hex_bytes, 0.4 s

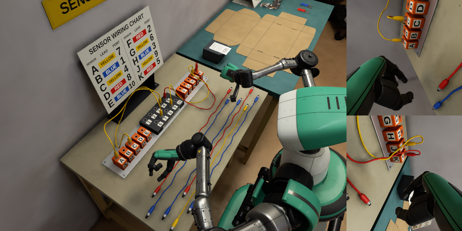R 308 843 935, 40 68 61, -83 0 55, 10, tips 15 29 124, 15 65 125, 7 44 74, -10 40 66, -21 39 59. L -51 845 393, -40 69 -60, 83 1 -55, 11, tips 16 -29 124, 15 -65 125, 6 -44 74, -10 -40 66, -21 -39 59. Base. Camera 1805, 1 78 63, 100 -2 0

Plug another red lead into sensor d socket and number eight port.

8007FE7FF800800800E398008008008008008008008008008008008008008008007FF802800800800800E3F80080080080080080080080080080080080080080080078B803806
